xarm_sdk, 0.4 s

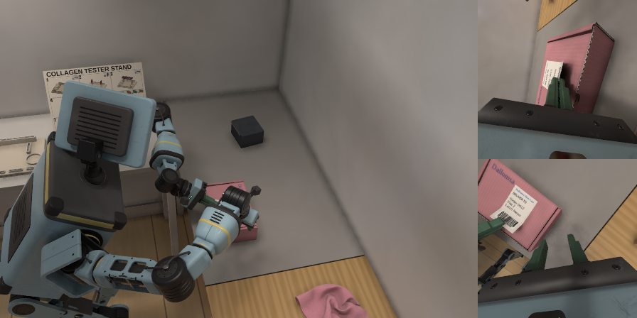R 606 -180 164, 23 24 -94, 73 -68 0, 40. L 548 -24 98, 81 -34 -47, -49 2 -87, 1. Base. Camera 271 -1158 1464, 21 69 -69, 97 -25 5
right.set_servo_cartesian([606.3, -180.5, 164.4, 179.9, -19.6, 47.1])
right.set_gripper_position(309)
left.set_servo_cartesian([547.8, -24.4, 98.1, -118.6, -8.5, -108.1])
left.set_gripper_position(8)
base.move(0.0, 0.0, 0.0)

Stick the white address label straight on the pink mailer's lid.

right.set_servo_cartesian([606.3, -180.5, 164.0, 180.0, -19.6, 47.1])
left.set_servo_cartesian([547.8, -24.3, 96.6, -118.5, -8.5, -108.1])
left.set_gripper_position(118)
base.move(-0.1, 0.0, 0.0)
